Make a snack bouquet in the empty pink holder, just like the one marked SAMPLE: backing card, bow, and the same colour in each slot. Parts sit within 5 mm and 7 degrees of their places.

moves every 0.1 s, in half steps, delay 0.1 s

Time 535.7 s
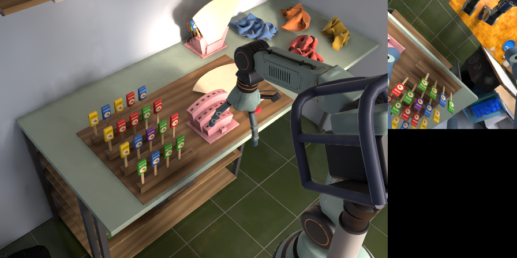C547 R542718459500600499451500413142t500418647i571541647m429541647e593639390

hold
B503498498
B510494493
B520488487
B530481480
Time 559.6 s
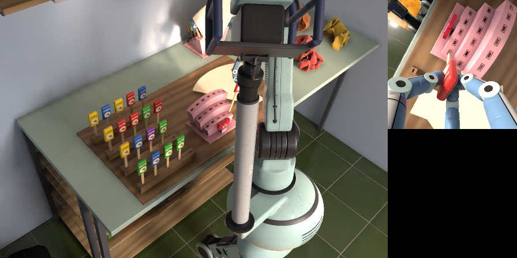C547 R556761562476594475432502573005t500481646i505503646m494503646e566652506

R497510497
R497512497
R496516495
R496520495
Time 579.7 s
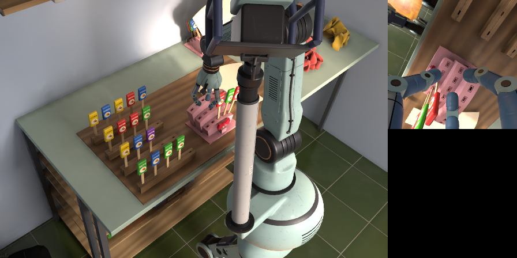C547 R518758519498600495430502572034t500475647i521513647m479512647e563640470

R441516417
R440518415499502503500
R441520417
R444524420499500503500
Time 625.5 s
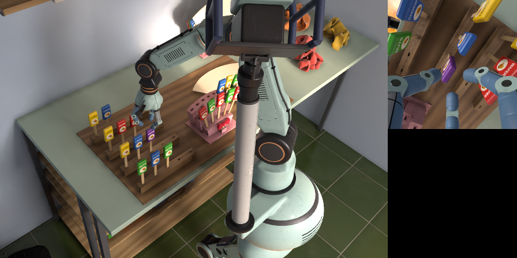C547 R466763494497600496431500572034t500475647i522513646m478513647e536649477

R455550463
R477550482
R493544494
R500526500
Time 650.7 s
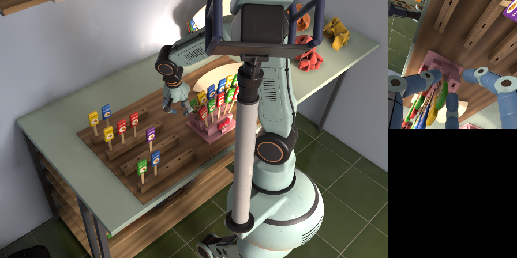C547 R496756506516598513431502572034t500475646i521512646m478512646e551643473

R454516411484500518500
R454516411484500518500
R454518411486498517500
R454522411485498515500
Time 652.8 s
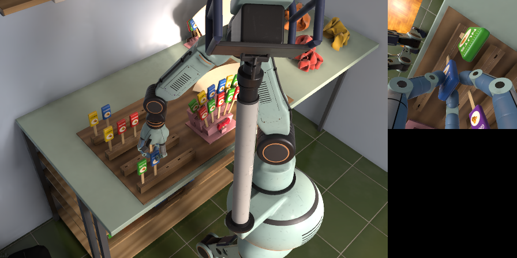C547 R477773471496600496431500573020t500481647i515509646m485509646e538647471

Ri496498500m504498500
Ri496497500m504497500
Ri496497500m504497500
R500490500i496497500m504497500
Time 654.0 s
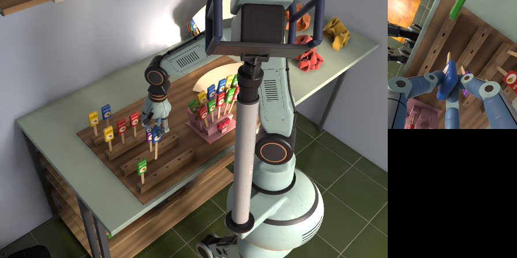C547 R478755486494600494431500573006t500481646i505504646m494504646e551643472

R540468594495500504500
R543470592494500505500
R549472590494500507500
R555476589494500507500
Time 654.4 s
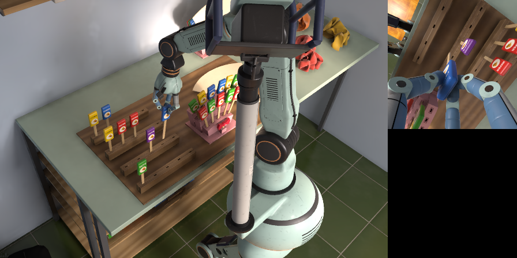C547 R486748506490599489431501572006t500481646i505504646m494504646e556642474

R561478587494500505500
R563480586494500505500
R564482583494500505500
R566486580492498506500
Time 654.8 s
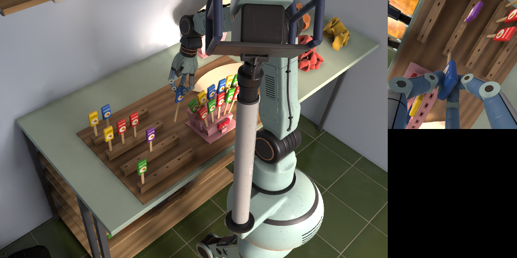C547 R500742528484597483431501572006t500481646i505504646m494504646e558642477

R571488580492498506500
R573490579492500506500
R574492578494500505500
R574498577494500505500
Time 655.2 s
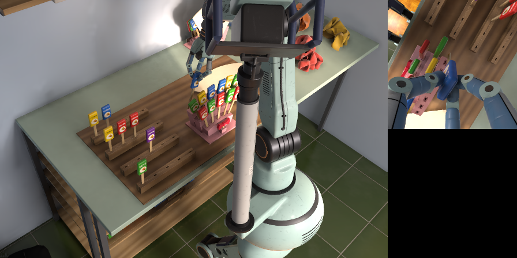C547 R513739543479595477430502572006t500481646i505504646m494504646e558644484

R576500576492500506500
R577504575492500506500
R578506572494500505500
R578510570494500505500
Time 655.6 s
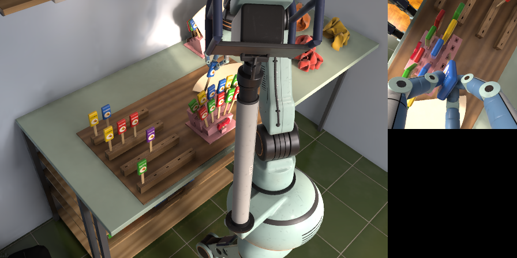C547 R531739561474592470430503572006t500481646i505504646m494504646e561650501

R578514570494500505500
R572520568494500505500
R568524564495500504500
R554526552
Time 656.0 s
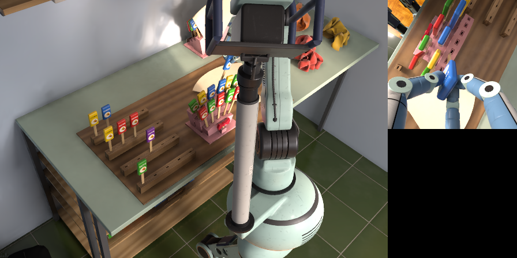C547 R547742576469589465430504571006t500481646i505504646m494504646e567660517

R535526535500500500500
R517522519
R505512506
R500504500
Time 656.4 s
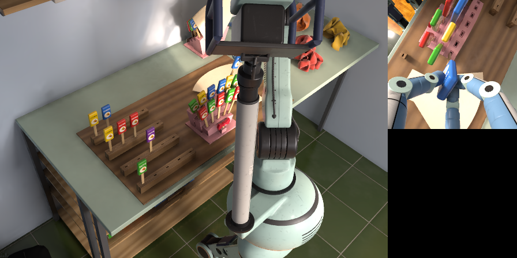C547 R554747583469588465430504571006t500481646i505504646m494504646e569664522

hold
R500500500
hold
hold
R495502498
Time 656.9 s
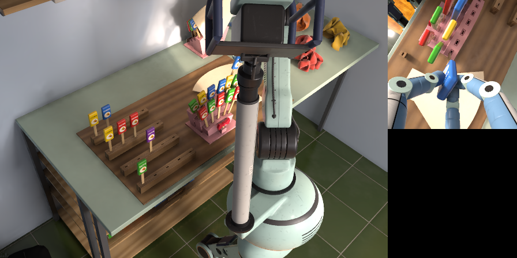C547 R554748583469588465430504571006t500481646i505504646m494504646e569664522

R492502497
R493502499
R496502500
R497506497
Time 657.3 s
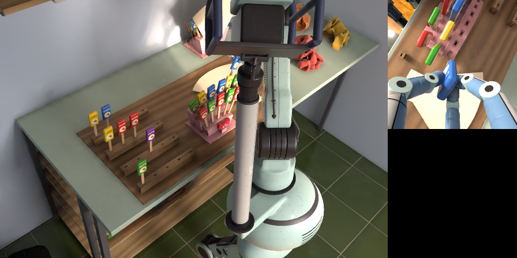C547 R552748582469588465430504571006t500481646i505504646m494504646e568664522

R496510495
R496514495
R496518495
R495522494499502503500
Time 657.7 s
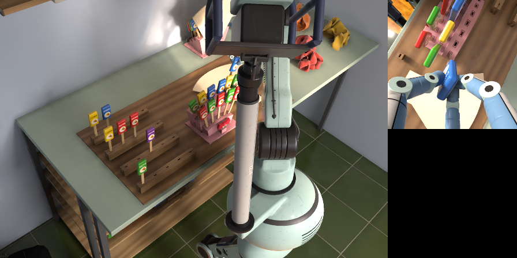C547 R552750581469588465430504571006t500481646i505504646m494504646e568664522

R495524494
R495522494499502503500
R496516495
R499510498
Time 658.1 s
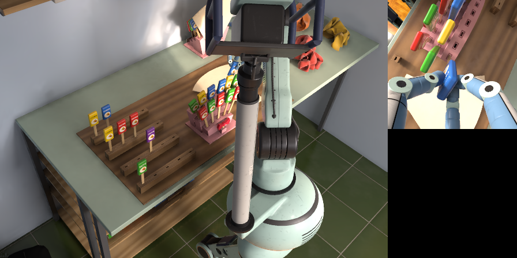C547 R550755580467588465431503572006t500481646i505504646m494504646e568665522

R499504498
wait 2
Rt500511495i487492491m513492491
Rt500504498i495497497m505497497
R500500500t500499500i501501500m499501500
Rt500497500i503502500m497502500
Rt500495500i504502500m496502500
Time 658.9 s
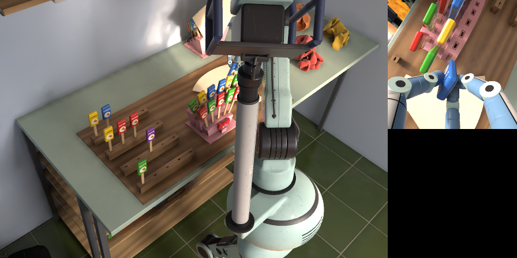C547 R550756580467588465431503572009t500479646i507505646m493505646e568665522

Rt500489500i514507500m487507500
Rt500492500m487507500
Rt500499500m490505500
Rt500505500m495503501
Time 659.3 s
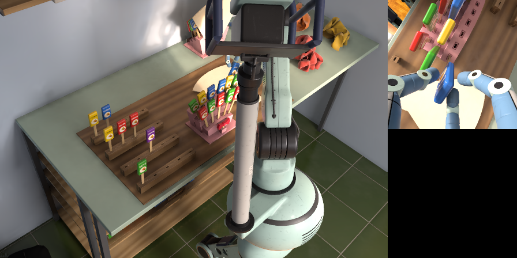C547 R550756580467588465431503572032t500470646i518511646m482511646e568665522

hold
R501496502i501501500
R504488505m499500500
R507476506
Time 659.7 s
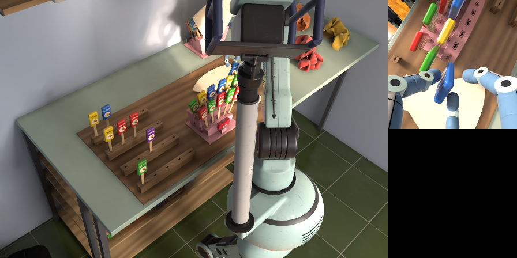C547 R551755580467588465431503572033t500475646i521512646m479513647e568664522

R499462503
R485454491
R455464472503500497500
R428478451506500495500
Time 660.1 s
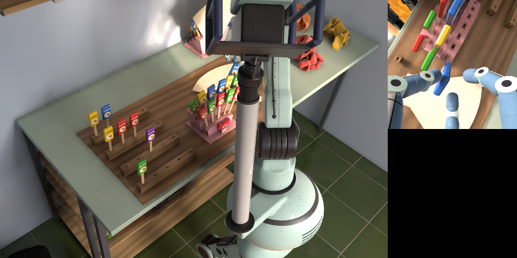C547 R549747579467588465431503572034t500475646i521513646m478513646e566661518

R415490442507500492500
R413500443509500491500
R415508446509498491500
R415510446509498491500
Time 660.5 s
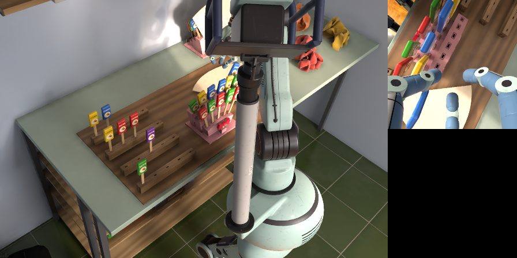C547 R531746567473592471431503572034t500475646i521513646m478513646e558653505

R414514444509500491500
R414516444511500491500
R414518444510500493500
R415520446510500493500
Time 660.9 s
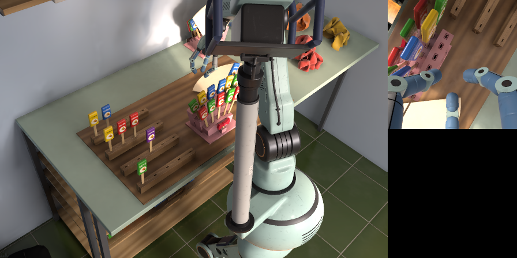C547 R512749555480596478431502572034t500475646i521513646m478513646e553649496

R413522447509500491500
R415522446509500491500
R415522446510500493500
R415524446510500493500
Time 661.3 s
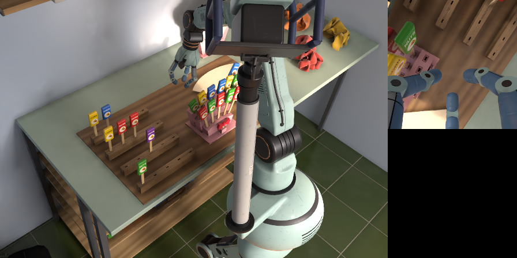C547 R494754544487598486431501572034t500475646i521513646m478513646e546649491

R415524446507500492500
R415522446507500492500
R415522446508500494500
R416522444507500497500
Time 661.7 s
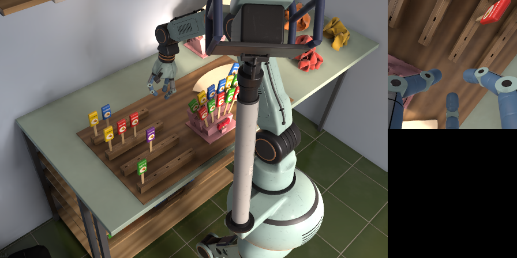C547 R476759532493599492431501572034t500475646i521513646m478513646e537652490

R416520444505500498500
R419522446503500497500
R434534455
R453544468
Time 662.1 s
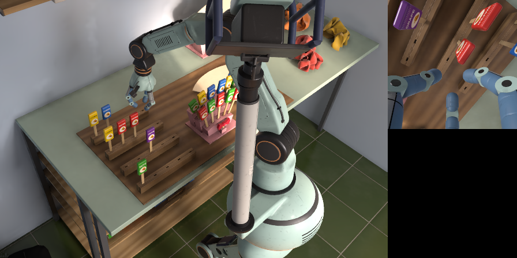C547 R458764520497600496431501572034t500475646i521513646m478513646e526658488

R476546485501500502500
R494540496
R500524500
R501508502
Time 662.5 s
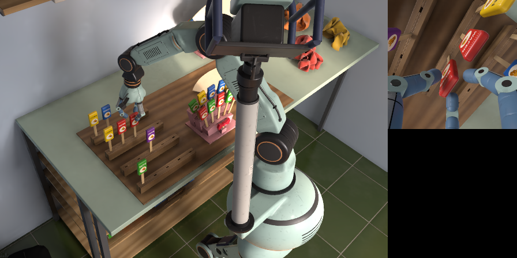C547 R453773517497600496431500572034t500475646i521513646m478513646e521661489

hold
hold
R499498503t500504500i497498500m504498500
R498498505500502500500
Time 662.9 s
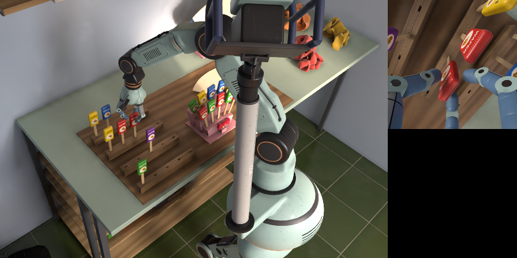C547 R453774517496600496431500572034t500475646i521513646m478512646e521661490

Rt500504500i497498500m504498500
Rt500504500i497498500m504498500
Rt500504500i497498500m504498500
Rt500502500i497498500m504497500
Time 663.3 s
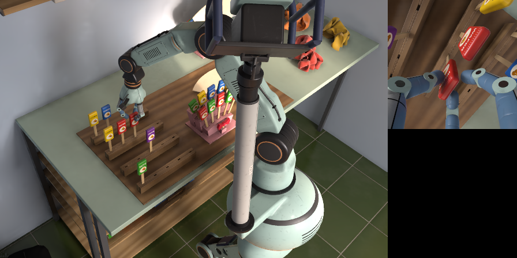C547 R453774518496600496431500573024t500480646i518510646m483510647e521662490

Rt500499500i496498500m504497500
Ri496498500m504497500
Ri496498500m504498500
Ri496497500m505498500
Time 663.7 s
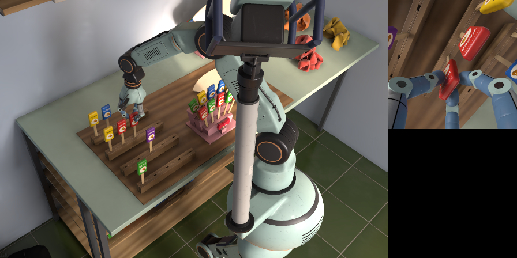C547 R453774518496600496431500573017t500480647i513508646m488507647e521662490

R500498500i496497500m505497500
R500480500i496497500m505497500
R501460502i496497500m505497500
R511438506i496497500m500499499
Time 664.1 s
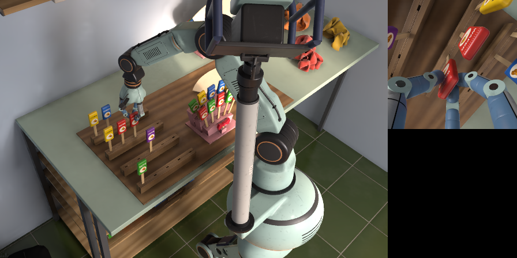C547 R453771518496600496431500573011t500479647i509505647m492505648e523660489

R526426515i495497500m499500499
R551428530498500501500t500504499i496498498m505496497
R572440542496500502500t500510496i490494493m513492493
R581452549495500502500t500515493i484490487m520489487
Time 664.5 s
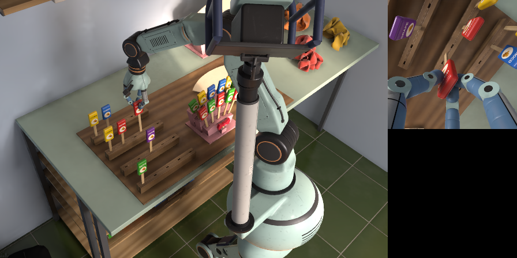C547 R461756523495600496431500573008t500479647i507504647m493504647e534653487

R585458552493500503500t500516492i482490486m520488486
R588464555494500505500i482490487
R587468553494500505500
R588470555493500503500
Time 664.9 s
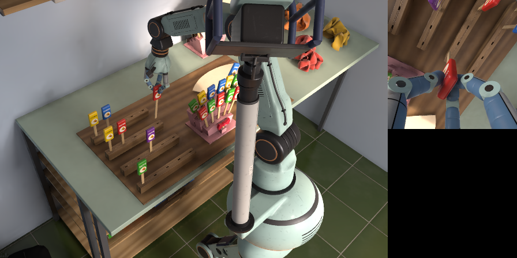C547 R477748533492599491431500573005t500480646i506503646m495503646e543649487

R588474555493498503500
R589478557494498505500
R592480558494500505500
R592484558493500503500
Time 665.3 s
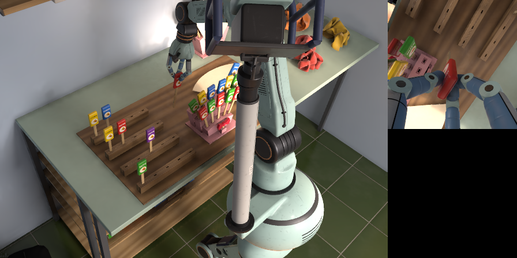C547 R499742546486598485431501572005t500480646i506503646m495503646e552646489

R591486556493500503500
R592490558494500505500
R592494558494500505500
R592498558493500503500
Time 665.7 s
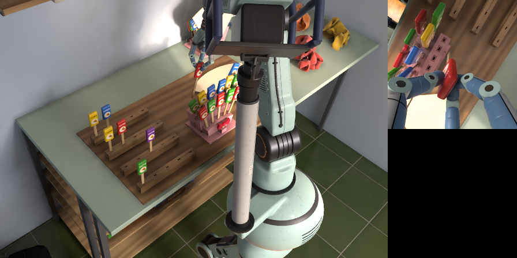C547 R518739558482596480431502572005t500480646i506503646m495503646e557648495

R591502556493500503500
R585506554495500502500
R578512548495500502500
R559518533
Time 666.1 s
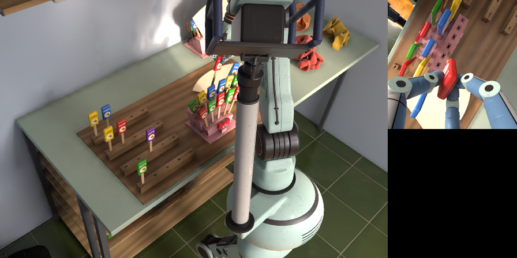C547 R537739570479594475431504572005t500480646i506503646m495503646e561653505

R538520520
R517514508
R503506501
hold
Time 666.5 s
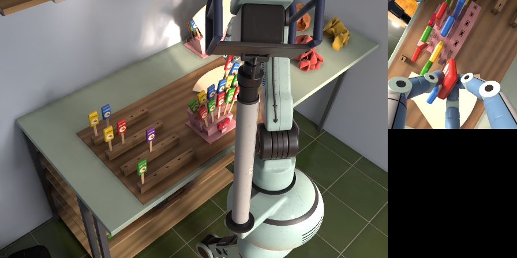C547 R544742574478594474431504572005t500480646i506503646m495503646e563654508

hold
hold
R496504502
R495506504
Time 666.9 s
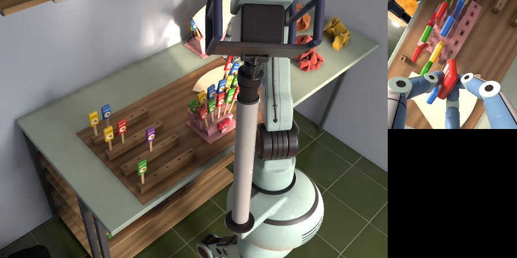C547 R544743574479594474431504572005t500480646i506503646m495503646e563654509

R495506504
R497504503
R497506499
R497510497
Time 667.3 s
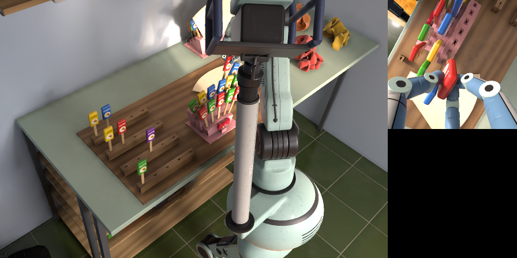C547 R543744575479594474431504572005t500480646i506503646m495503646e562655509

R497514497
R498520496501502502500
R499524494
R499522492501504502500
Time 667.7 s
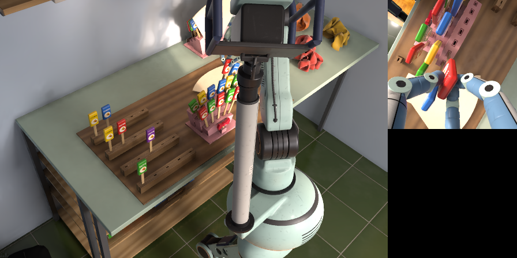C547 R543748574478594474431504572005t500480646i506503646m495503646e562655510

R497520493
R498516495
R499510498
hold
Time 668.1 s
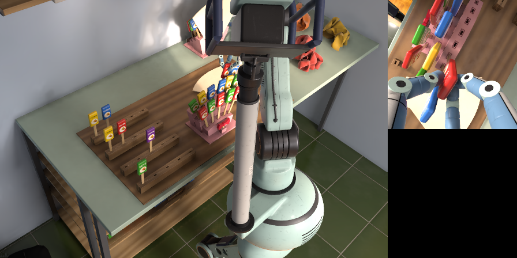C547 R542751573477594475432503573005t500481646i506503646m495503646e562655510

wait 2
Rt500508497i491495494m510494494
Rt500499500i499500500m501500500
Rt500498500i502501500m498501500
Rt500496500i503502500m496502500
Rt500490500i513508500m486507500
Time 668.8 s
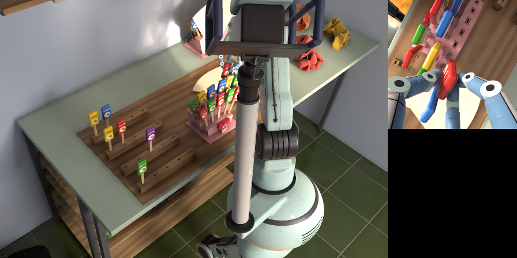C547 R542752573477594475432503573010t500478647i508504647m494504647e562655510

Rt500489500i513508500m485508500
Rt500495500
Rt500503500
Rt500507500
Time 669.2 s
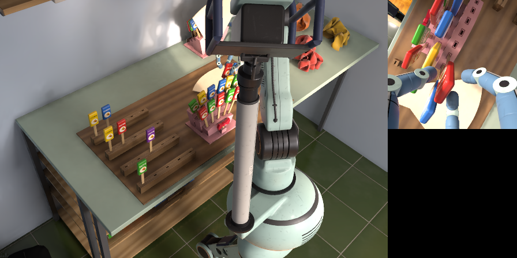C547 R542752573477594475432503573036t500470647i521512646m479512646e562655510

R501498502t500505500
R503490503
R504480505
R497468499
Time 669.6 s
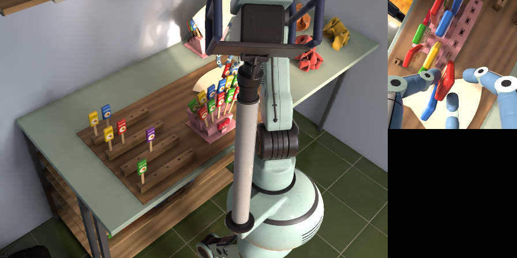C547 R543750573477594475432503573034t500475647i521512646m478513646e562655509

R486458489
R465462470502500499500
R437478452504500498500
R418494440503500497500
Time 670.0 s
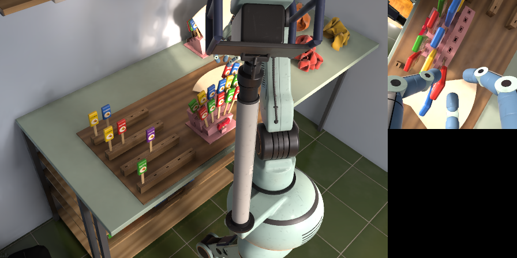C547 R535742567478595476432502574034t500475647i521512646m478513646e560651502

R413502438505500496500
R413508438505500496500
R415512437505500496500
R414514440505500496500
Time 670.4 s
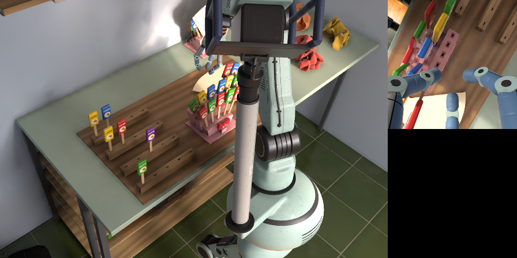C547 R517744554482596480432503574034t500475647i521512646m478513646e556647492

R412514441507500497500
R411518443507500497500
R413520443505500496500
R413520443505498496500
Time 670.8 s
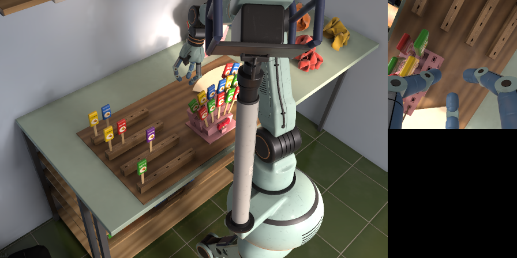C547 R500747543485598484432501574034t500475646i521512646m478513646e553646488

R411520443505498496500
R411522443505500496500
R411522443505500498500
R414522444505500498500
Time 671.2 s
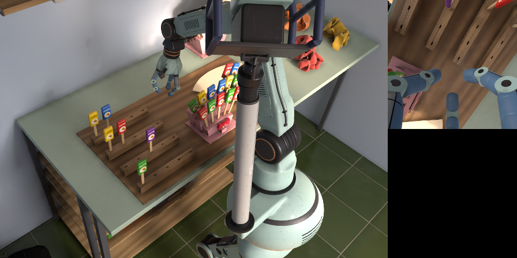C547 R479752529490599489432501573034t500475646i521512646m478513646e544648486

R414522444505500496500
R411522443505500496500
R413522443505500498500
R413524443505500498500
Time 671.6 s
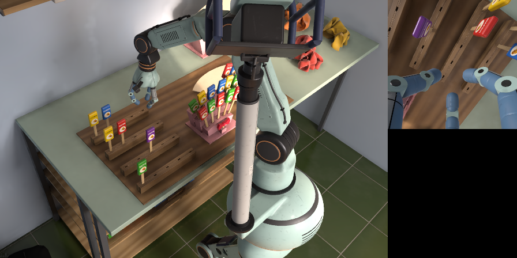C547 R460757516494600493432501573034t500475646i521512646m478513646e532653485

R413522443504500498500
R413522443504500498500
R413522443
R424530447502498499500
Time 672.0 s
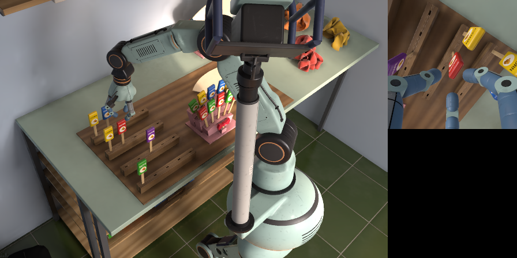C547 R441762504496600496432500573034t500475646i521512646m478513646e519661483

R440542459
R462548473
R484546489
R497534499
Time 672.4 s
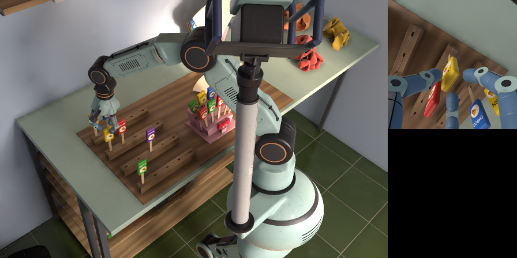C547 R432772497497600497431500573034t500475646i521512646m478513646e510668482

R501516502
hold
hold
R499498503t500505500i496498500m504498500
R498498505
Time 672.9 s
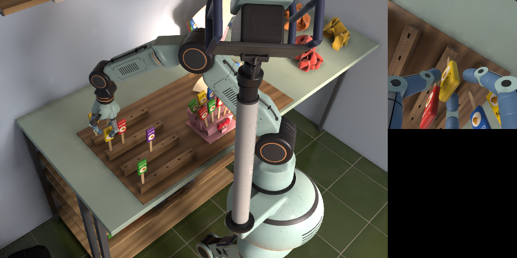C547 R432774497496600497431500573034t500475647i521512646m478513646e509669482

R498500505t500505500i496498500m504498500
Rt500505500i496498500m504497500
Rt500505500i496498500m504497500
Rt500499500i496498500m504497500
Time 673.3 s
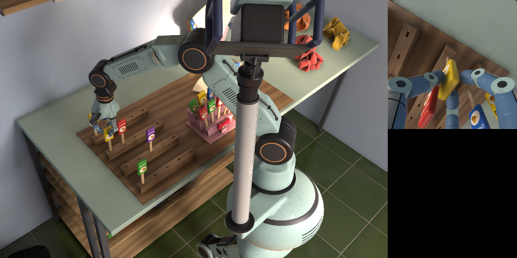C547 R432774498496600497431500573022t500481647i517510646m483510647e509669482

Ri496497500m504498500
Rt500499499i496497500m504498500
Ri496497500m504498500
Ri496498500m504498500
